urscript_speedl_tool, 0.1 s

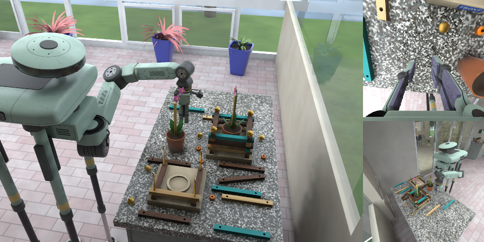R 13 887 1245, -1 100 0, -4 0 -100, 35. Base. Camera 967, 0 59 81, 100 0 0

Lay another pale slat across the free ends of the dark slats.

speedl(in_tool([0.210, -0.099, 0.018, -0.04, 0.00, 0.16]), a=5)
rq_move(180)
set_base([0.000, 0.000, 0.00])
